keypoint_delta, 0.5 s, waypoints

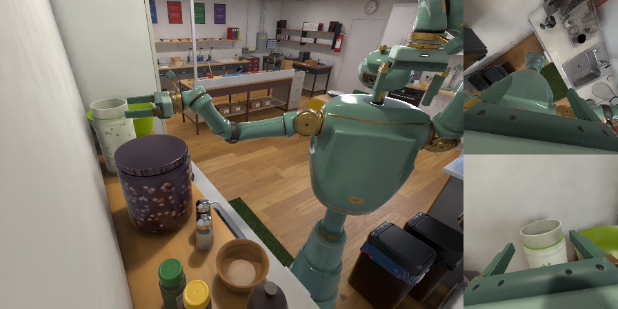R -303 240 667, -95 2 -32, -32 -2 95, 110. L 442 171 579, 0 100 0, -98 0 22, 110. Camera 449, 1 52 86, 100 -2 0

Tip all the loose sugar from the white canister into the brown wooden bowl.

R439500481500499500500499499 L500500500
